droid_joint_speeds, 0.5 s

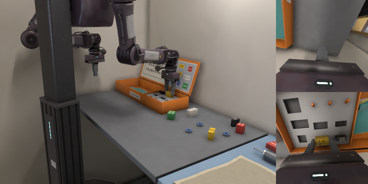R joints 8 -3 -8 78 19 -86 4, 490 -169 872, 0 0 -100, 25 97 0, 46. L joints -37 13 -15 130 38 -91 67, 256 222 952, 0 0 -100, -100 9 0, 0. Torso joints 913. Base. Camera -625 -993 1278, 69 67 -29, 70 -72 1

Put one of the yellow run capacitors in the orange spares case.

[0.01, -0.01, 0.02, -0.05, -0.01, 0.04, 0.00, 0.61, 0.00, 0.00, 0.00, 0.00, 0.00, 0.00, 0.00, 0.97, 0.000, 0.000, 0.000, 0.000]
